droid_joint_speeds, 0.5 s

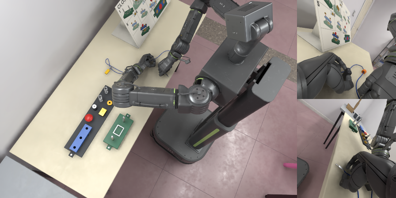R joints 78 30 -122 123 30 -35 45, 314 15 -2, 0 0 -100, 22 98 1, 6, tips 15 26 91, 15 53 91, 6 36 62, -8 34 55, -18 33 50. L joints 79 33 -132 91 33 31 107, 398 0 28, -59 -70 -40, -78 63 5, 7, tips 15 -25 91, 15 -51 92, 5 -38 52, -9 -36 47, -18 -35 43. Torso joints 723. Base. Camera 80 643 1292, 15 -32 -94, -79 -60 8

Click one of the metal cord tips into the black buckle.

[0.00, 0.00, 0.00, 0.00, 0.00, 0.00, 0.00, 1.00, 0.000, 0.011, -0.001, 0.001, -0.014, 0.000, 0.000, 0.000, 0.000, 0.000, 0.000, 0.000, 0.000, 0.000, 0.000, 0.00, 0.00, 0.00, 0.00, 0.00, 0.00, 0.00, 1.00, 0.000, -0.003, -0.002, 0.000, 0.000, 0.000, 0.000, 0.000, 0.000, 0.000, 0.000, 0.000, 0.000, 0.000, 0.000, 0.000, 0.000, 0.000, 0.000]
